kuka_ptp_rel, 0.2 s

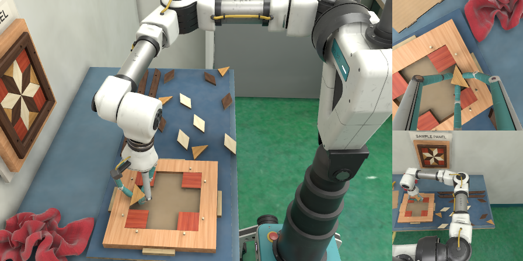R joints 91 12 -98 87 -100 80 -43, 527 91 43, 16 0 -99, 48 -87 8, 28, tips 0 -20 199, 18 10 199, -18 10 199. Torso joints 339. Base. Camera 336 621 799, 4 -72 -70, -100 -4 -2

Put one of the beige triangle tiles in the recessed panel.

GRIP(29.1)
SET_thumb({thumb_x 0.0, thumb_y -3.8, thumb_z 1.0})
SET_index({index_x 6.6, index_y 3.2, index_z 1.9})
SET_middle({middle_x -5.8, middle_y 2.6, middle_z 1.5})
